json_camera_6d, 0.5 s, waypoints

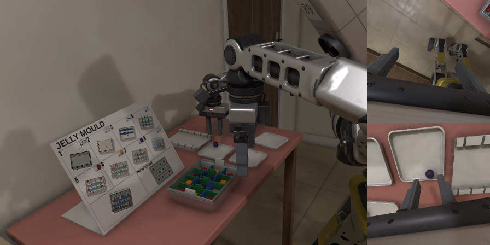R 127 39 1378, 9 92 38, -89 -10 45, 34. L 127 66 682, 9 92 38, 28 -39 88, 110. Base. Camera 647, -8 -92 -38
{"right": {"position": [0.127, 0.039, 1.378], "rotation": [-0.448, 0.376, -0.812, -0.890, -0.097, 0.446], "gripper": 0.034}, "left": {"position": [0.127, 0.066, 0.682], "rotation": [-0.955, -0.034, 0.295, 0.284, -0.390, 0.876], "gripper": 0.110}, "base": [0.000, 0.000, 0.000]}

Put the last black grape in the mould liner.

{"right": {"position": [0.133, 0.082, 1.402], "rotation": [-0.445, 0.381, -0.811, -0.891, -0.101, 0.442], "gripper": 0.034}, "left": {"position": [0.127, 0.066, 0.682], "rotation": [-0.955, -0.034, 0.295, 0.285, -0.389, 0.876], "gripper": 0.110}, "base": [0.000, 0.000, 0.000]}
